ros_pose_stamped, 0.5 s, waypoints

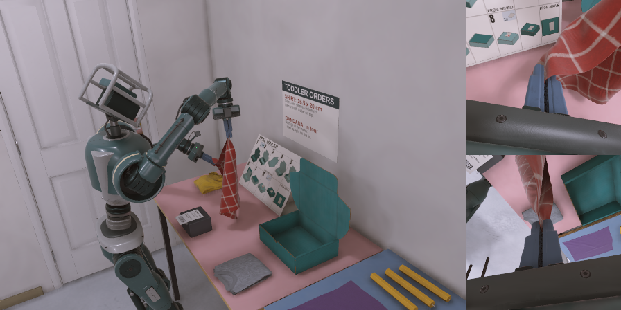R 472 -69 464, -6 -23 -97, 97 -24 0, 2. L 462 123 267, 71 -43 -55, -53 -85 -2, 2. Base. Camera -146 -1478 1055, 37 83 -41, 90 -44 -8
right_pose: {position: {x: 0.4718, y: -0.0686, z: 0.4637}, orientation: {x: 0.783, y: 0.610, z: -0.096, w: 0.075}}
right_gripper: {position: 0.0017}
left_pose: {position: {x: 0.4623, y: 0.1232, z: 0.2667}, orientation: {x: 0.846, y: -0.247, z: 0.457, w: 0.123}}
left_gripper: {position: 0.0018}
base: {forward: 0.0000, left: 0.0000, turn_left: 0.000}

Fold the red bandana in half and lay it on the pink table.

right_pose: {position: {x: 0.4665, y: -0.0836, z: 0.4495}, orientation: {x: 0.767, y: 0.634, z: -0.076, w: 0.062}}
right_gripper: {position: 0.0002}
left_pose: {position: {x: 0.4619, y: 0.1373, z: 0.2900}, orientation: {x: 0.842, y: -0.376, z: 0.367, w: 0.126}}
left_gripper: {position: 0.0000}
base: {forward: 0.0002, left: -0.0001, turn_left: 0.000}
